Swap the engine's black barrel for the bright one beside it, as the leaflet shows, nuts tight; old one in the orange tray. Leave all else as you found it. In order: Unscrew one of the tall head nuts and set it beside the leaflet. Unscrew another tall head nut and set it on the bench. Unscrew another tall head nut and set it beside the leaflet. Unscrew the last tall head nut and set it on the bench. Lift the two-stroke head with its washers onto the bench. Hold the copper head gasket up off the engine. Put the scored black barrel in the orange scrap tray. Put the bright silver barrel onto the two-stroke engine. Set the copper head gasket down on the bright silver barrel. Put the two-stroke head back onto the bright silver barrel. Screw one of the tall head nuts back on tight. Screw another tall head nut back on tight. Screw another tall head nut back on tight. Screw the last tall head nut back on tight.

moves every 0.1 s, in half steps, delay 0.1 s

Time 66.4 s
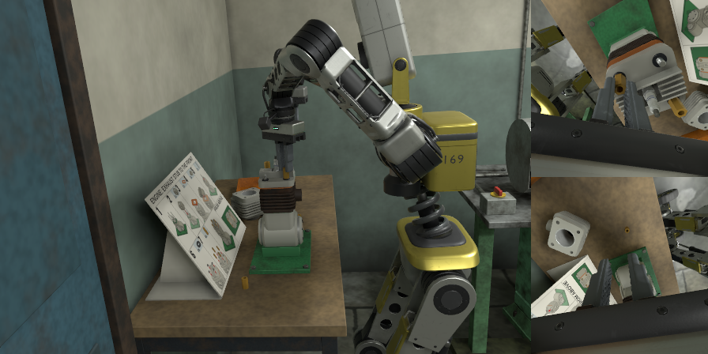C517 R513579622500600500596500473022e560555668 L505591551500600500425500566013e521512485

L500498500500484500500
L500500500
hold
L500500500
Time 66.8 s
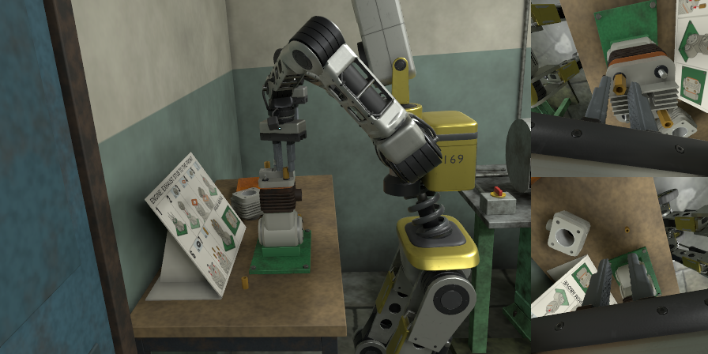C517 R513579622500600500596500473022e560555668 L505591551500600500413500549023e523511486

hold
hold
L500500500500540500500
L500500500500582500500
L500500500500606500500e466532482
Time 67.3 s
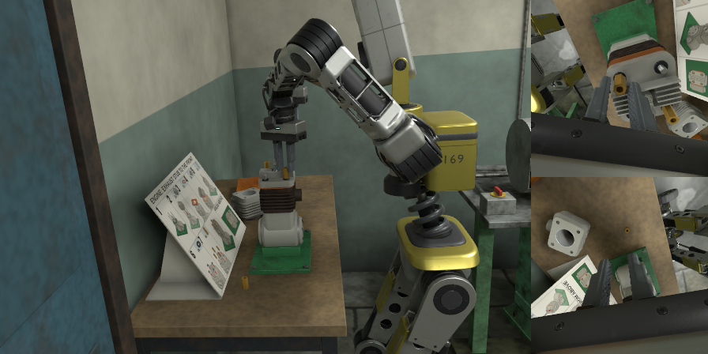C517 R513579622500600500596500473022e560555668 L505591551500600500424500565023e521512485

L500500500500612500500
L500500500500614500500e468534486
L500502500500614500500
L500500500500614500500e473534490
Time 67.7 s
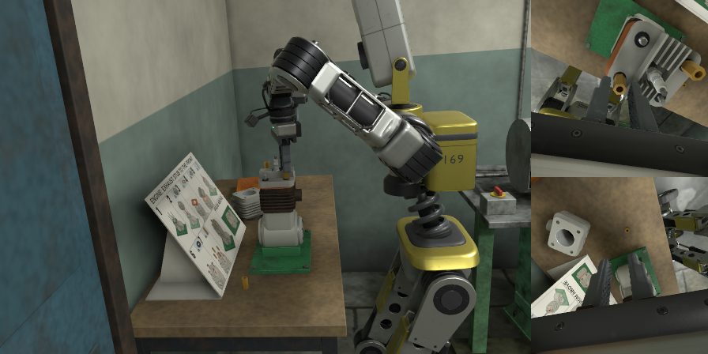C517 R513579622500600500596500473022e560555668 L505591551500600500496500600023e514519482

L500500500500614500500
L498500501500614500500e477532493
L500500500500614500500
L500500500500614500500
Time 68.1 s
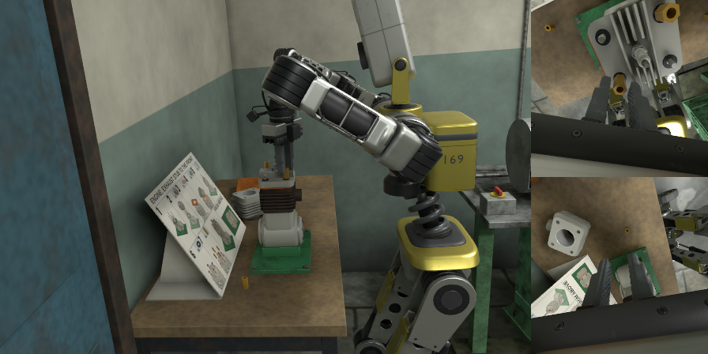C517 R513579622500600500596500473022e560555668 L505591551500600500571500570023e508526480

L500502500500614500500e482532498
L500500500500614500500
L500500500500614500500
L500500500500614500500e485528501
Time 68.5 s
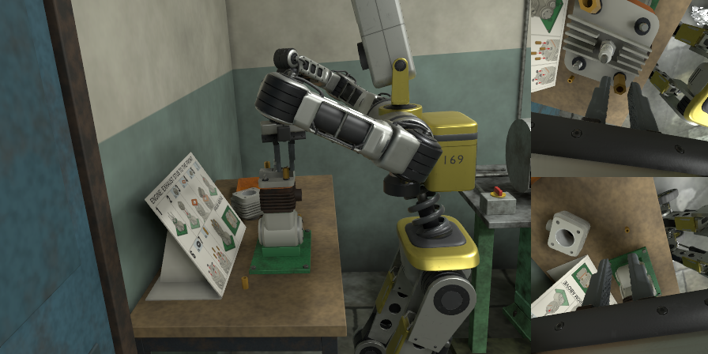C517 R513579622500600500596500473022e560555668 L505591551500600500600500494023e504533479

L500500500500614500500
L500500500500614500500
L500502500500614500500e489526504
L500502500501614502500
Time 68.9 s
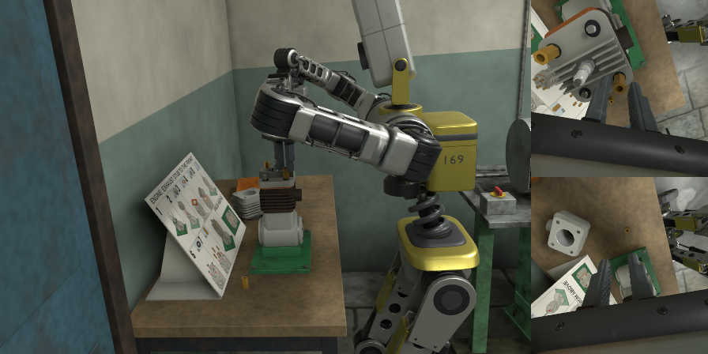C517 R513579622500600500596500473022e560555668 L505591551500600500562500422023e501540479

L500500500501614502500
L500500500500614500500e491524505
L500500500498614501500
L500500500500614500500
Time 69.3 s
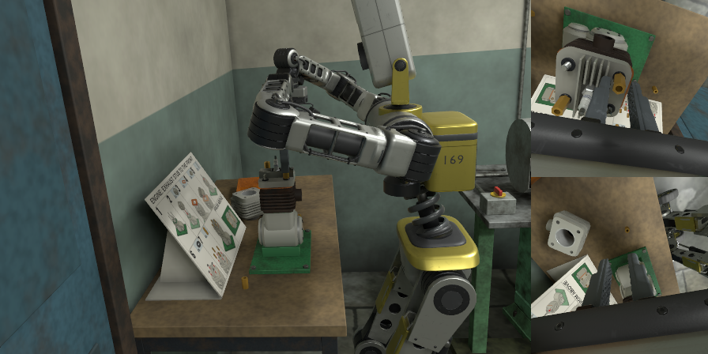C517 R513579622500600500596500473022e560555668 L505591551500600500484500401023e499546480

L500500500500612500500e493520504
L500500500500598500500
L502500499500576500500
L500502500500544500500
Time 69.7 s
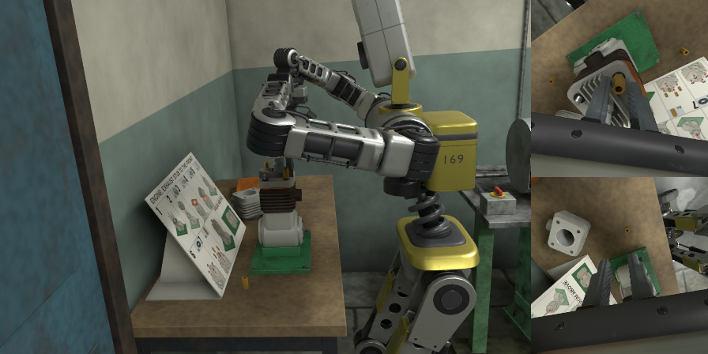C517 R513579622500600500596500473022e560555668 L505591551500600500421500439023e497550481

hold
L500500500
L500500500500500500483
hold
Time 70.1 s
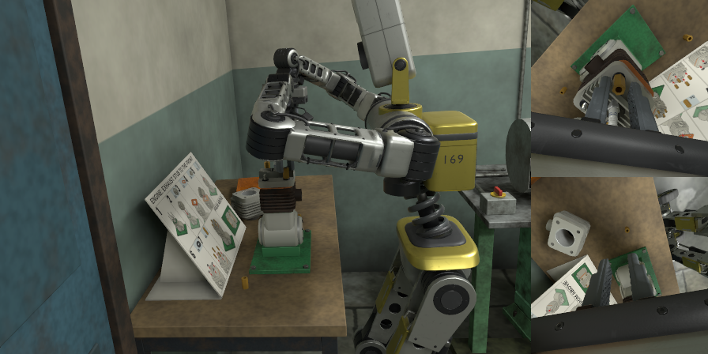C517 R513579622500600500596500473022e560555668 L505591551500600500414500450023e497551481

hold
hold
L499500498500492500500
L499500498500458500500
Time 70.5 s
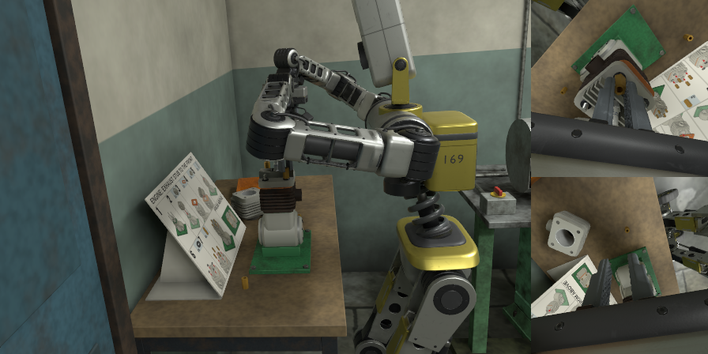C517 R513579622500600500596500473022e560555668 L505591551500600500414500450013e497551481

L499500498500420500500e506480498
L499500498500398500500
L499500498500390500500e509474495
L499500498500386500500
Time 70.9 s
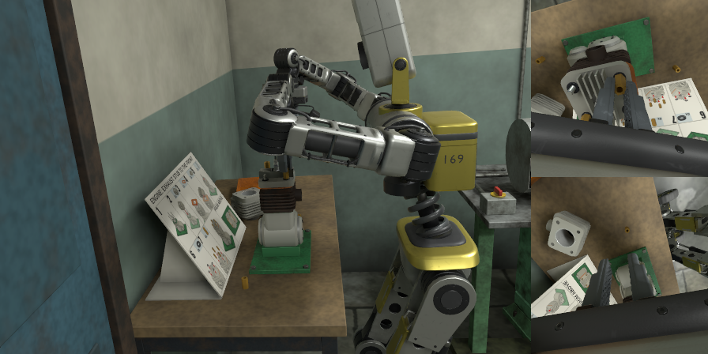C517 R513579622500600500596500473022e560555668 L505591551500600500456500410013e498549480

L499500498500384500500
L499500498498384501500e510470499
L499500498500384500500
L499500498500384500500e512470498
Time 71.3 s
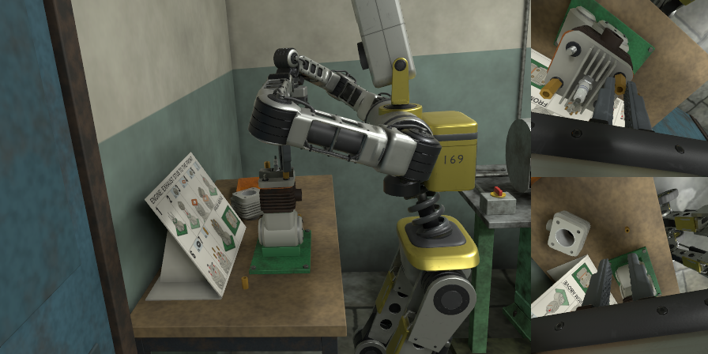C517 R513579622500600500596500473022e560555668 L505591551500600500537500407013e500543479

L499500498499386498500
L499500498499386498500e515468499
L499500498500386500500
L499500498498386501500
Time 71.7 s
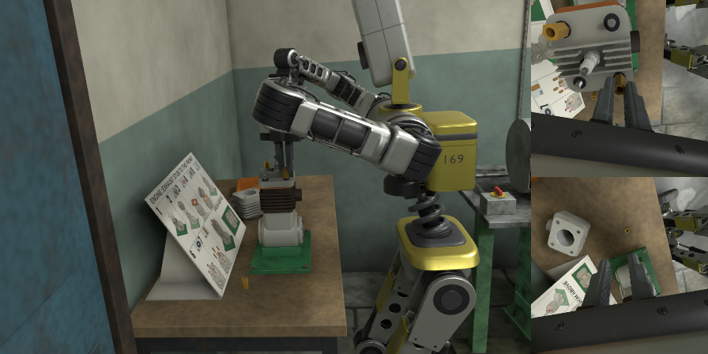C517 R513579622500600500596500473022e560555668 L505591551500600500594500466013e502537479

L499500498498386501500e518468502
L499500498500384500500
L500500500500384500500e520464504
L500500500500386500500
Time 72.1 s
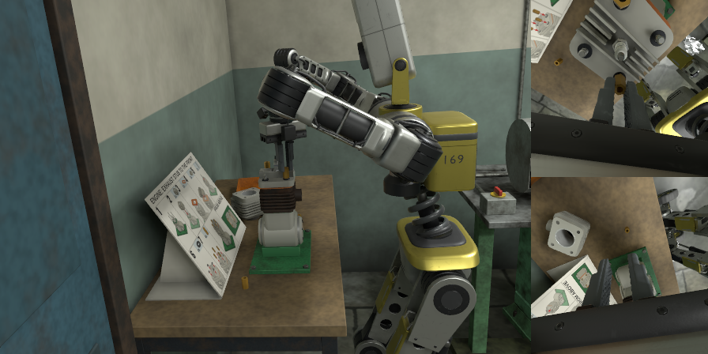C517 R513579622500600500596500473022e560555668 L505591551500600500588500547013e505531479

L500500500500386500500e523464507
L499500498500386500500
L499500498500386500500e528464509
L499500498499386498500
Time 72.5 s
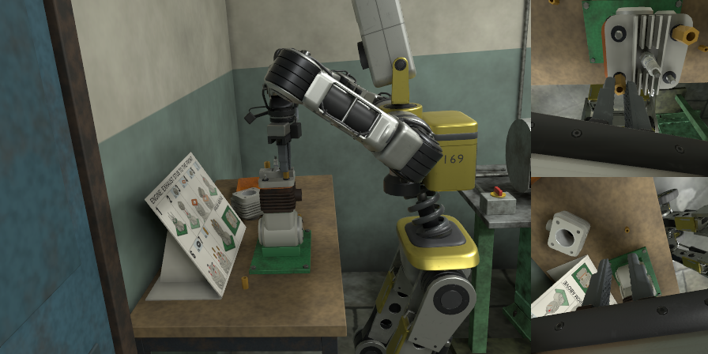C517 R513579622500600500596500473022e560555668 L505591551500600500524500597013e510524480

L500500500499386498500
L500500500498386501500e533462516
L500500500498388501500
L500500500498404501500e533468516
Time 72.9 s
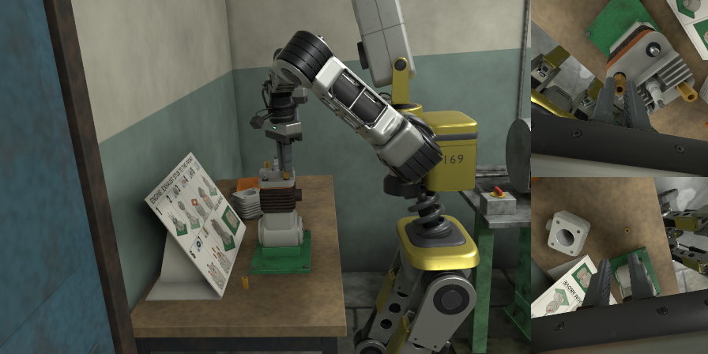C517 R513579622500600500596500473022e560555668 L505591551500600500444500583013e516516483

L499500498500424500510
L499500498500456500500
hold
hold
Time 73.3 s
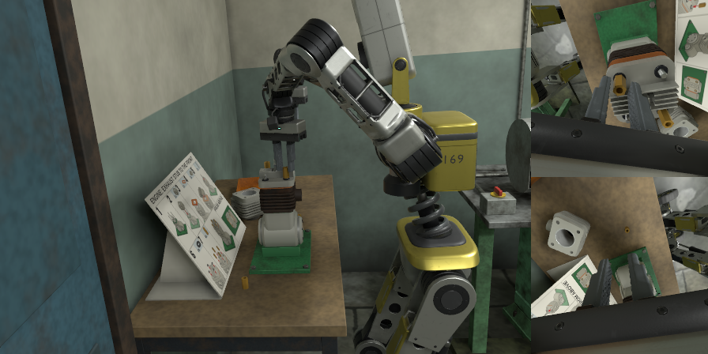C517 R513579622500600500596500473022e560555668 L505591551500600500413500549023e521512485

hold
hold
L501500502500540500500
L501500502500582500500e477522489
L500500500500604500500
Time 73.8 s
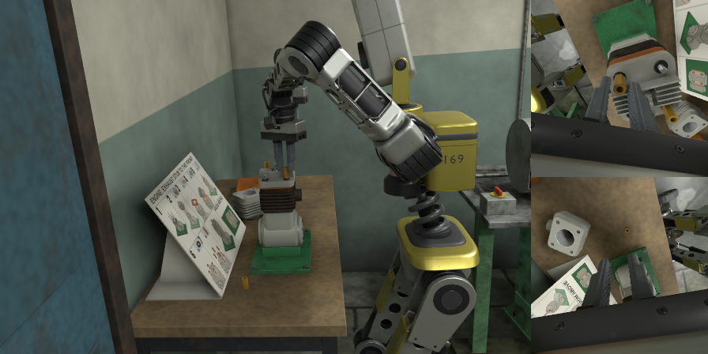C517 R513579622500600500596500473022e560555668 L505591551500600500424500565023e520513485

L499500498500610500500
L499500498500614500500e468534486
L500500500500614500500
L501500502500614500500
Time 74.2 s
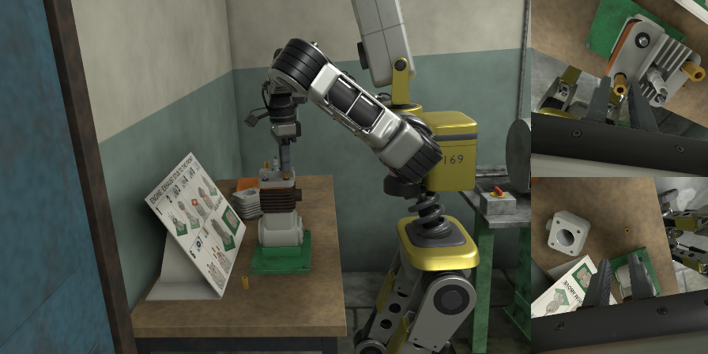C517 R513579622500600500596500473022e560555668 L505591551500600500495500600023e514519481

L500500500500614500500e475534494
L498500501500614500500
L500500500500614500500e480530496
L500502500500614500500
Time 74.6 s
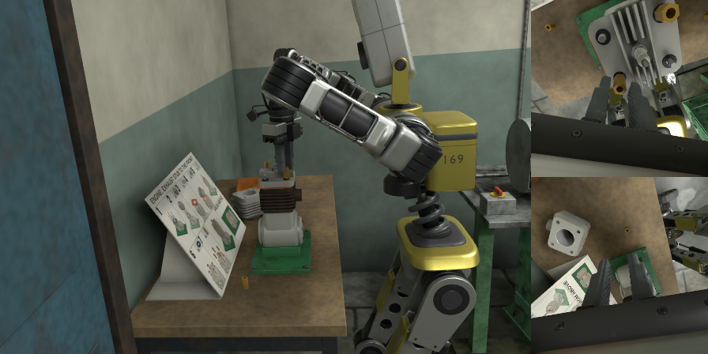C517 R513579622500600500596500473022e560555668 L505591551500600500571500570023e508527480

L500500500500614500500
L500500500500614500500e483530499
L500500500500614500500
L500502500500614500500
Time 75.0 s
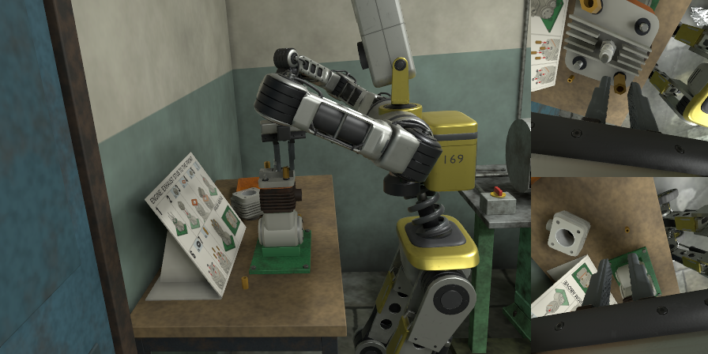C517 R513579622500600500596500473022e560555668 L505591551500600500600500494023e504534479

L500500500500614500500e488526502
L500500500500614500500
L500500500501616502500
L500502500500616500500e491524503
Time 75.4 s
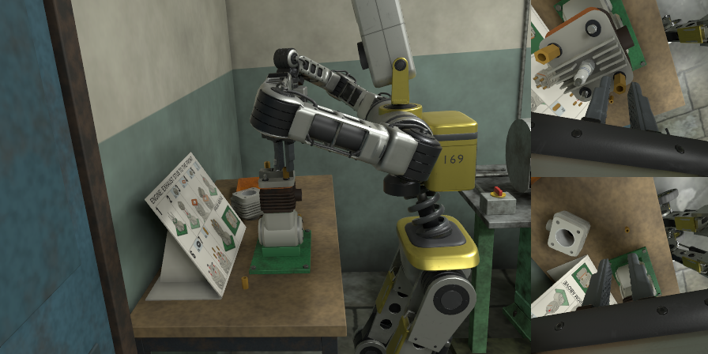C517 R513579622500600500596500473022e560555668 L505591551500600500563500422023e501540479

L500500500500614500500
L500500500500614500500
L500500500500614500500
L500500500500614500500e493520504
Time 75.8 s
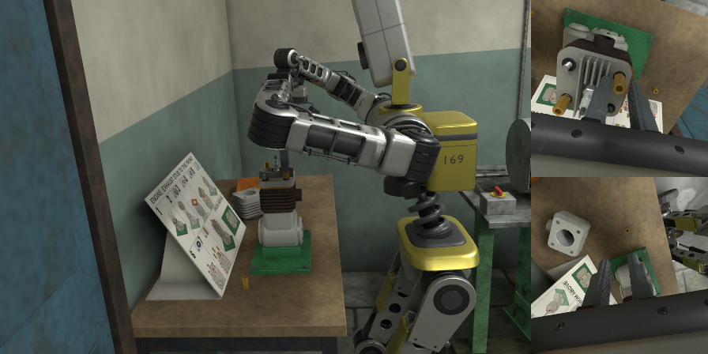C517 R513579622500600500596500473022e560555668 L505591551500600500484500401023e499546480

L500500500500612500500
L500500500501598502500
L500502500500576500500
L500500500500544500500
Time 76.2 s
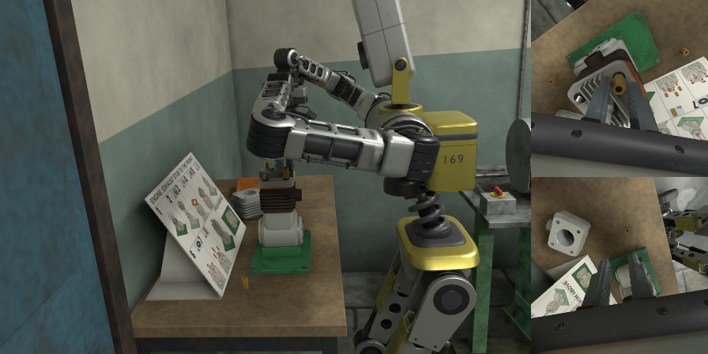C517 R513579622500600500596500473022e560555668 L505591551500600500421500439023e497551481

hold
hold
L500500500500498500483
hold
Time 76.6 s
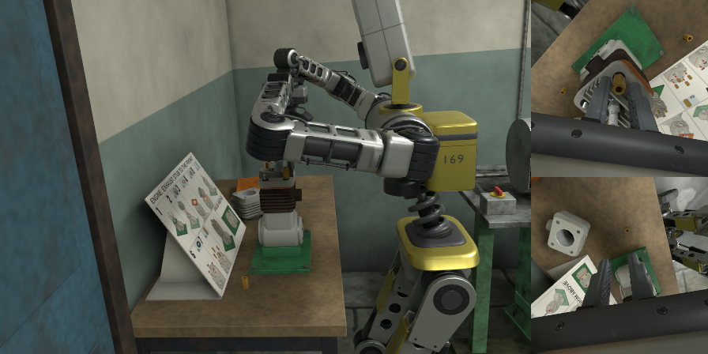C517 R513579622500600500596500473022e560555668 L505591551500600500413500450018e497552481

hold
hold
L499500498500494500500
L499500498500462500500e504486499
L499500498500428500500
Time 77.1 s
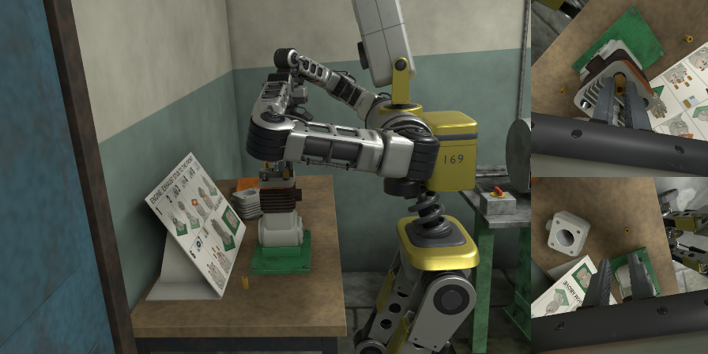C517 R513579622500600500596500473022e560555668 L505591551500600500415500448013e497552481

L499500498500406500500
L499500498500398500500e507478496
L499500498500394500500
L499500498500394500500
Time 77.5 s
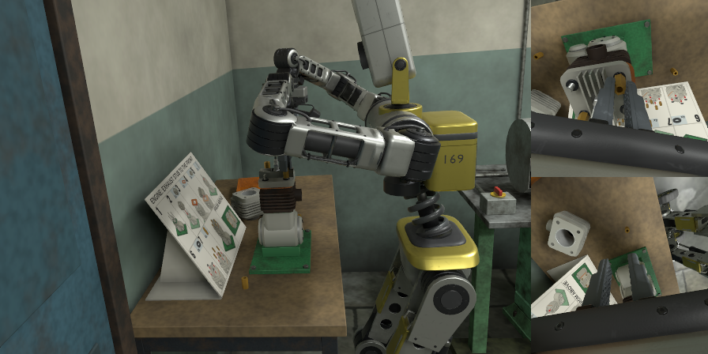C517 R513579622500600500596500473022e560555668 L505591551500600500460500408013e498548480

L499500498500394500500e509474497
L499500498500394500500
L499500498500394500500
L499500498500394500500e512472498
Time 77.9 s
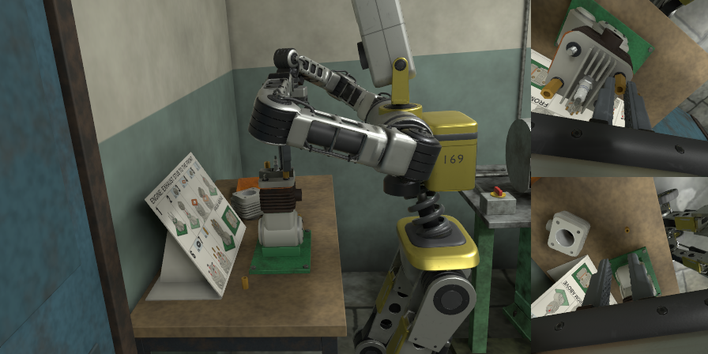C517 R513579622500600500596500473022e560555668 L505591551500600500536500407013e500543479

L499500498500394500500
L499500498500392500500
L499500498500392500500e515470499
L499500498500394500500
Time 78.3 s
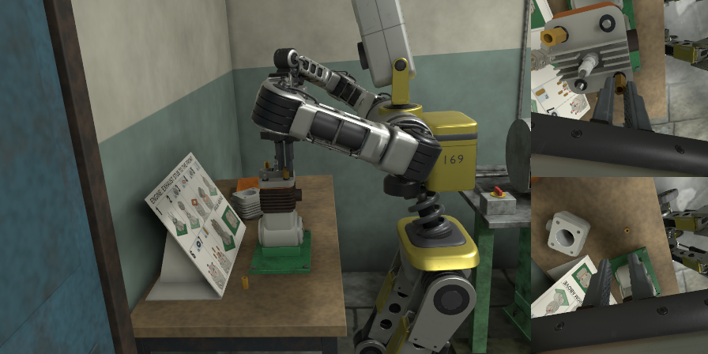C517 R513579622500600500596500473022e560555668 L505591551500600500591501458013e502538479

L499500498500394500500
L499500498499394498500e518468502
L499500498499394498500
L499500498500394500500
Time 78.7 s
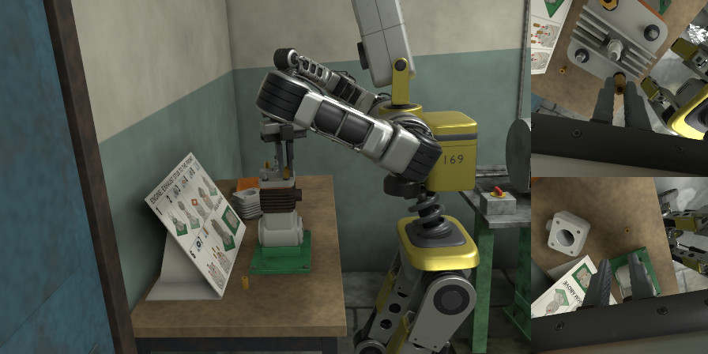C517 R513579622500600500596500473022e560555668 L505591551500600500594500533013e505532479

L499500498498394501500e521468506
L499500498498394501500
L499500498498394501500e524464509
L499500498500394500500
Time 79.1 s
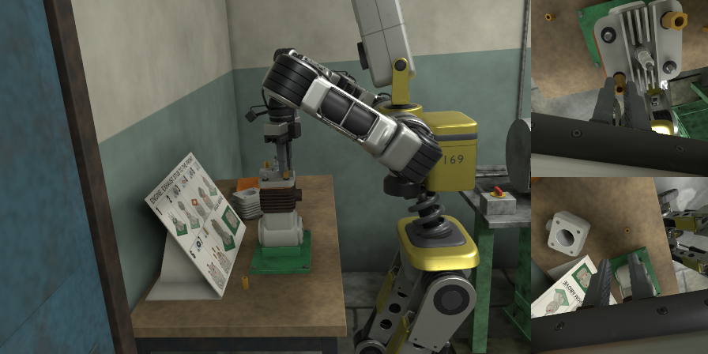C517 R513579622500600500596500473022e560555668 L505591551500600500544500590013e509525480

L500500500500394500500
L500500500498394501500e530466513
L500500500500394500500
L500500500500396500500e535466516
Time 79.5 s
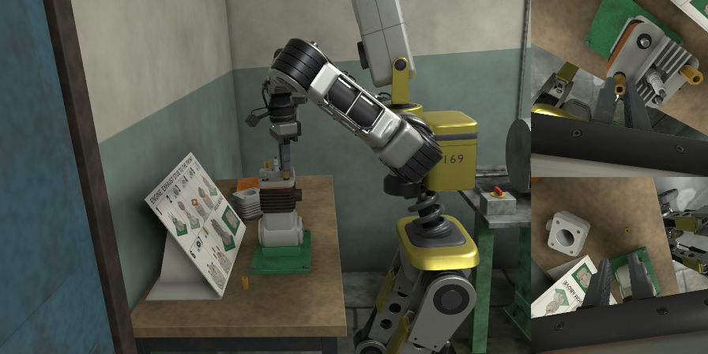C517 R513579622500600500596500473022e560555668 L505590551500600500469500595013e514518482

L500500500500408500500
L500500500500426500510
L500500500500456500500
hold
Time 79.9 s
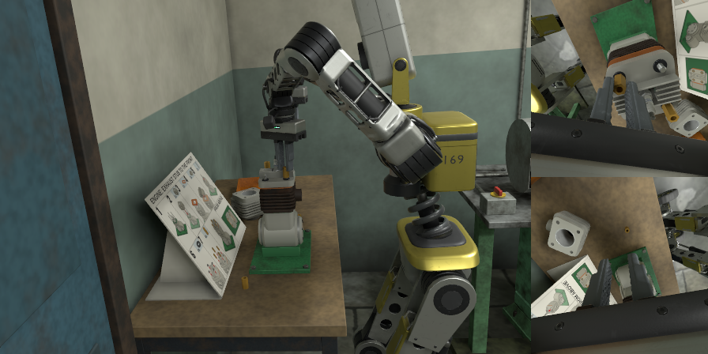C517 R513579622500600500596500473022e560555668 L505590551500600500417500555023e521513484

hold
hold
hold
L500500500500542500500e488508496
L500500500500582500500
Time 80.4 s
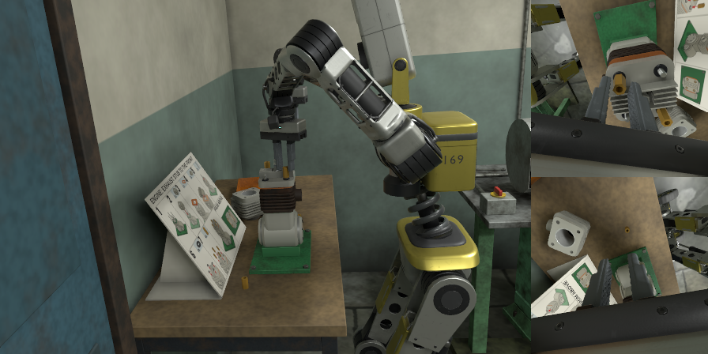C517 R513579622500600500596500473022e560555668 L505590551500600500413499549023e521512485

L500500500500604500500
L499500498500610500500e468536486
L500500500500614500500
L500500500500614500500e472534491
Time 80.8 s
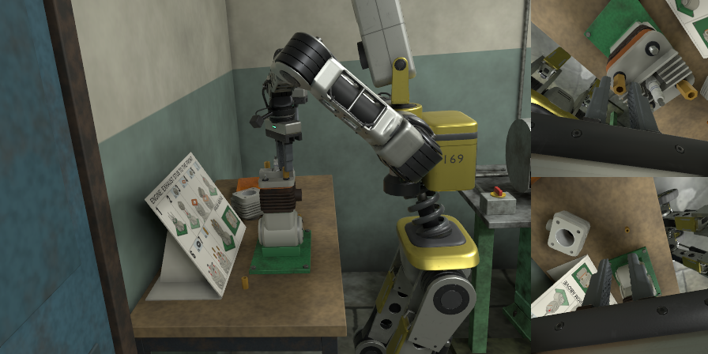C517 R513579622500600500596500473022e560555668 L505590551500600500464500593023e515518482

L500500500500614500500
L500500500498614501500
L500502500498614501500e478532497
L500502500500614500500
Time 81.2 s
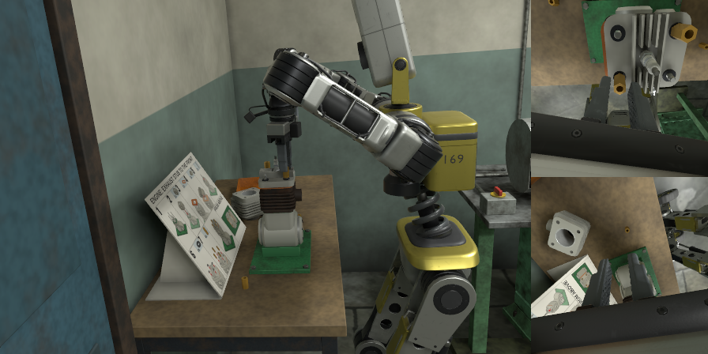C517 R513579622500600500596500473022e560555668 L505590551500600500546500589023e509526480

L500500500500614500500e482532496
L500500500500614500500
L500500500500614500500e483530499
L500500500500614500500
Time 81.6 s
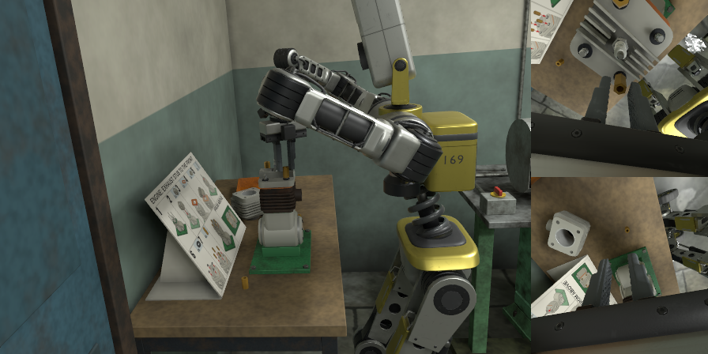C517 R513579622500600500596500473022e560555668 L505590551500600500597500526023e505533479

L500500500500614500500e486526503
L500502500500614500500
L500502500500614500500
L500502500500616500500e489526504
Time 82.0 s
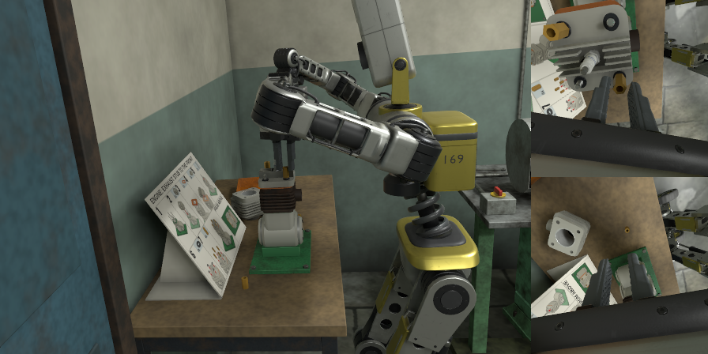C517 R513579622500600500596500473022e560555668 L505590551500600500584500445023e501539479

L500500500500616500500
L500500500501614502500
L500500500500614500500e493522504
L500500500500614500500
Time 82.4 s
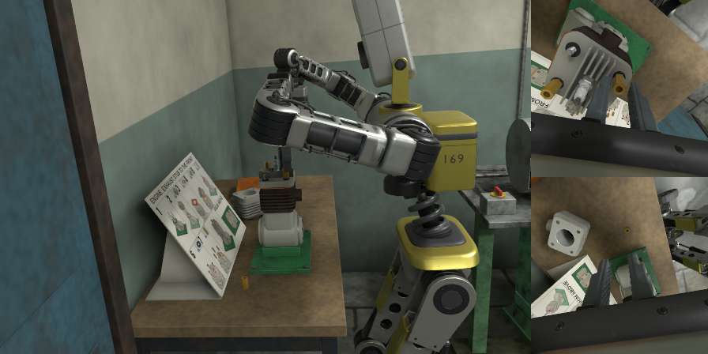C517 R513579622500600500596500473022e560555668 L505591551500600500515500401023e499545480

L500500500500614500500
L500500500500612500500
L500500500500596500500e496514506
L500500500500576500500
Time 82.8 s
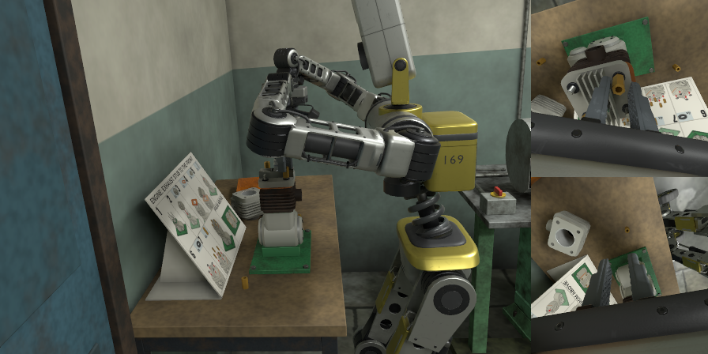C517 R513579622500600500596500473022e560555668 L505591551500600500430500428023e497551481

L500502500501544502500
L500502500500516500500
L500500500500502500500
L500500500500500500483
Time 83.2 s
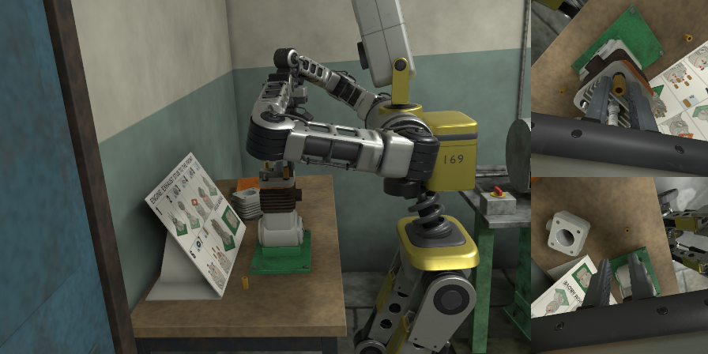C517 R513579622500600500596500473022e560555668 L505591551500600500414500450023e497552481

hold
hold
hold
L499500498500492500500
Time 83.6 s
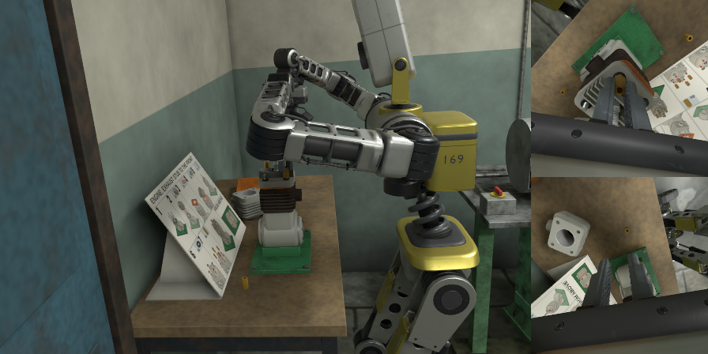C517 R513579622500600500596500473022e560555668 L505591551500600500413500450013e497552481

L499500498500462500500
L499500498500428500500
L500500500500406500500e507476496
L500500500500396500500
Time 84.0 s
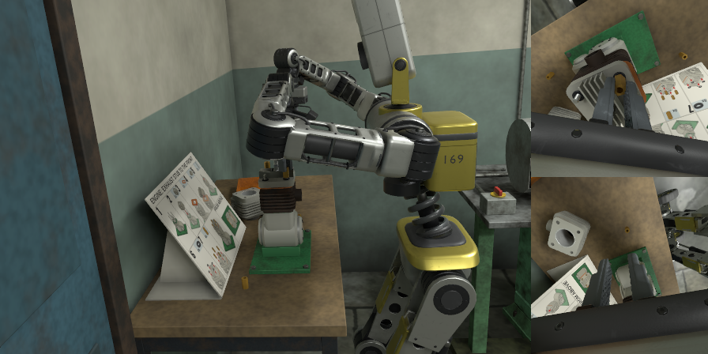C517 R513579622500600500596500473022e560555668 L505591551500600500436500423013e497551481

L499500498500394500500
L499500498500394500500
L499500498500394500500e509472497
L499498498500394500500
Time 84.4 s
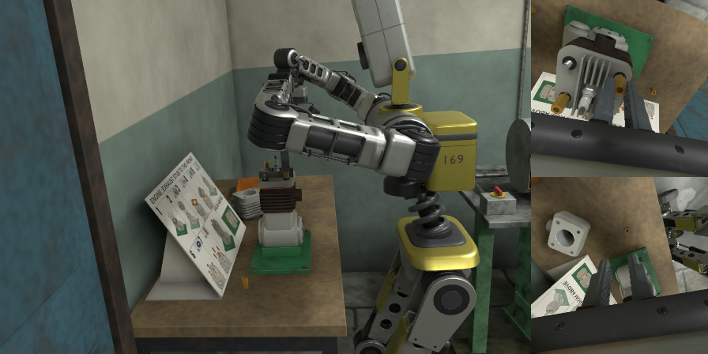C517 R513579622500600500596500473022e560555668 L505591551500600500508500400013e498546480

L499498498500394500500
L499498498500394500500e510476499
L499498498500394500500
L499498498500394500500e515470499
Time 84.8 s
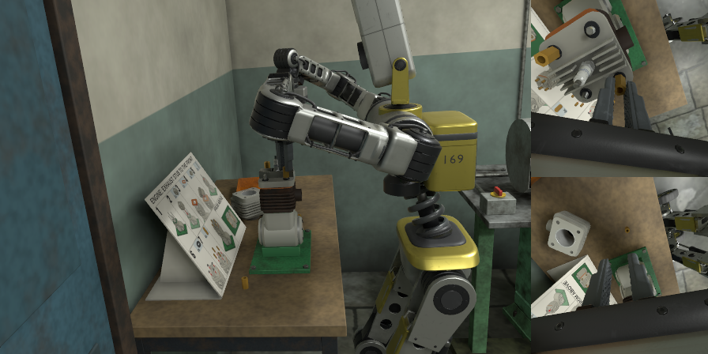C517 R513579622500600500596500473022e560555668 L505591551500600500576500435013e500541479

L499498498500394500500
L499498498500394500500e515470499
L499498498500394500500
L499498498500394500500e518468502
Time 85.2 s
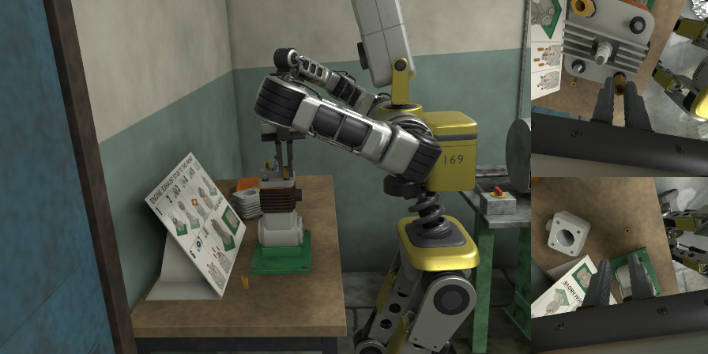C517 R513579622500600500596500473022e560555668 L505591551500600500600500506013e503535479

L499498498500396500500
L499498498500396500500e520468504
L499498498500394500500
L499498498500394500500e521466506
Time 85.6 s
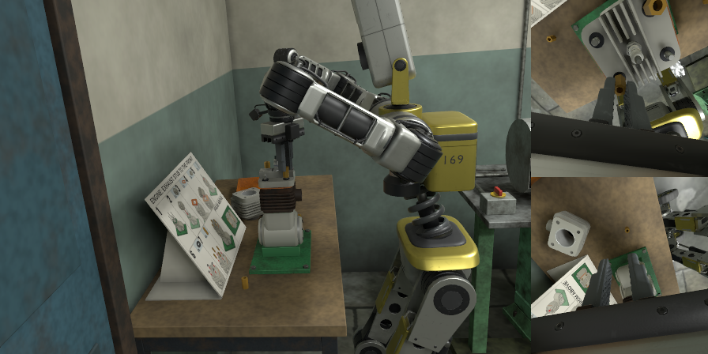C517 R513579622500600500596500473022e560555668 L505591551500600500567500574013e507529479

L499498498500394500500
L500498500500394500500e526466508
L500498500500394500500
L500498500500396500500e529466511
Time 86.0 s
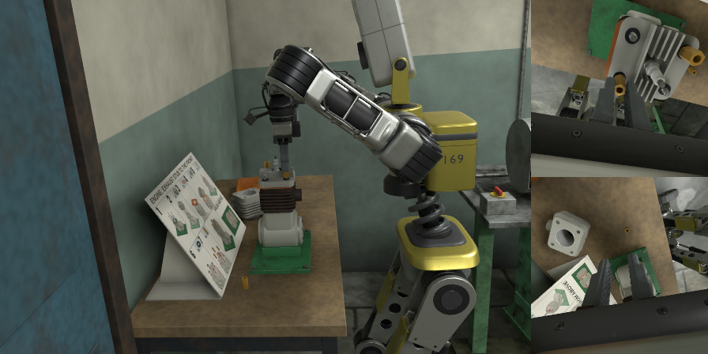C517 R513580622500600500596500473022e560555668 L505591551500600500496500600013e511522481

L500500500500408500500
L500500500500426500500
L500496500500458500500
L500492500
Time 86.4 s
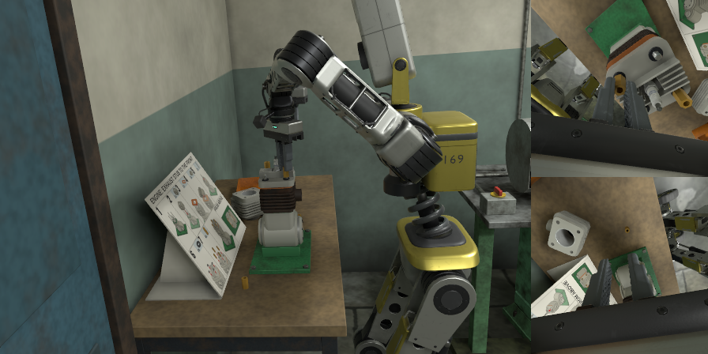C517 R513579622500600500596500473022e560555668 L505590551500600500439500579013e516516483

L500494500500498500500
hold
hold
R494498481500524500500 L500478500500502500500
